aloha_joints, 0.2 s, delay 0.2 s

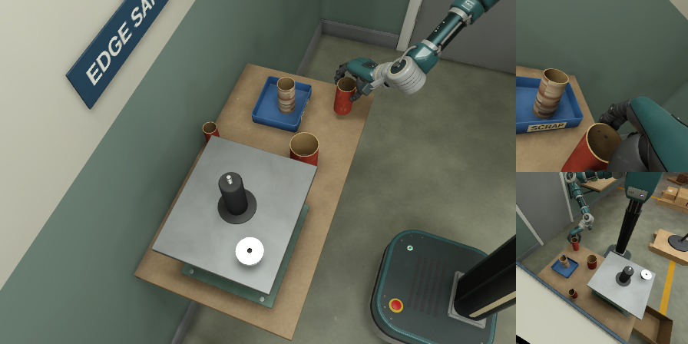R joints 52 66 -97 116 -2 -72 126, 480 -285 810, 31 0 -95, 76 -60 24, 49, tips 15 12 125, 24 76 125, 6 76 125, -10 40 58, -21 41 53. Torso joints 730. Base. Camera 345 521 1758, 25 -42 -87, -92 -38 -8
[0.899, 1.144, -1.686, 2.033, -0.040, -1.261, 2.194, 0.51, 0.015, 0.012, 0.125, 0.024, 0.076, 0.125, 0.006, 0.076, 0.125, -0.010, 0.040, 0.058, -0.021, 0.041, 0.053, 0.730, 0.000, 0.000, 0.000]

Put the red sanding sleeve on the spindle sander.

[1.033, 1.154, -1.612, 2.210, 0.117, -1.320, 1.978, 0.35, 0.016, 0.026, 0.123, 0.023, 0.071, 0.125, 0.006, 0.069, 0.124, -0.010, 0.041, 0.057, -0.022, 0.042, 0.051, 0.729, 0.000, 0.000, 0.000]
